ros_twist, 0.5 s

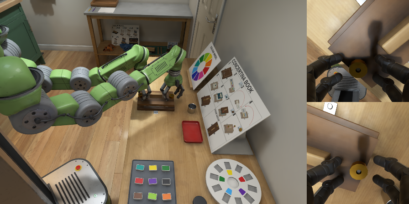R 704 -195 858, 0 0 -100, 94 -35 0, 50, tips 18 -33 146, 18 33 147, -18 33 147, -18 -33 146. L 575 -77 857, 1 0 -100, 5 -100 0, 51, tips 18 34 146, 18 -33 146, -18 -34 146, -18 34 147. Base. Camera 92 -711 1539, 50 54 -68, 75 -66 3

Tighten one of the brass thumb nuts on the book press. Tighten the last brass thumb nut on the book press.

right_twist: {linear: {x: 0.009, y: -0.005, z: 0.052}, angular: {x: 0.00, y: -0.01, z: 0.01}}
right_gripper: {position: 0.050}
right_thumb: {thumb_x: 0.000, thumb_y: 0.000, thumb_z: 0.000}
right_index: {index_x: 0.000, index_y: 0.000, index_z: 0.000}
right_middle: {middle_x: 0.000, middle_y: 0.000, middle_z: 0.000}
right_ring: {ring_x: 0.000, ring_y: 0.000, ring_z: 0.000}
left_twist: {linear: {x: 0.001, y: 0.000, z: 0.007}, angular: {x: 0.00, y: 0.00, z: 0.03}}
left_gripper: {position: 0.051}
left_thumb: {thumb_x: 0.000, thumb_y: 0.000, thumb_z: 0.000}
left_index: {index_x: 0.000, index_y: 0.000, index_z: 0.000}
left_middle: {middle_x: 0.000, middle_y: 0.000, middle_z: 0.000}
left_ring: {ring_x: 0.000, ring_y: 0.000, ring_z: 0.000}
cmd_vel: {linear: {x: 0.000, y: 0.000}, angular: {z: 0.000}}
